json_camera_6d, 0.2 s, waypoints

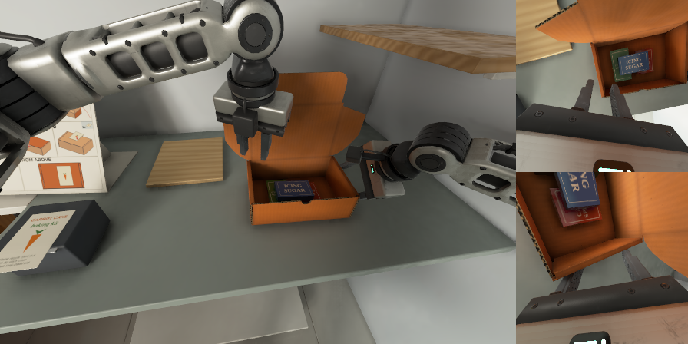R 224 23 495, -22 28 94, -7 -96 27, 70. L -7 -42 389, 0 59 81, 95 27 -19, 31. Base. Head 6 40. Camera 388, 0 -77 -64
{"right": {"position": [0.224, 0.023, 0.495], "rotation": [-0.973, 0.009, -0.230, -0.073, -0.960, 0.270], "gripper": 0.070}, "left": {"position": [-0.007, -0.042, 0.389], "rotation": [0.327, -0.764, 0.556, 0.945, 0.265, -0.192], "gripper": 0.031}, "base": [0.000, 0.000, 0.000], "head": [0.098, 0.698]}

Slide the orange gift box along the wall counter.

{"right": {"position": [0.176, 0.033, 0.484], "rotation": [-0.970, 0.010, -0.243, -0.078, -0.959, 0.273], "gripper": 0.070}, "left": {"position": [-0.044, -0.077, 0.359], "rotation": [0.538, -0.747, 0.390, 0.834, 0.406, -0.372], "gripper": 0.017}, "base": [0.000, 0.000, 0.000], "head": [0.092, 0.698]}
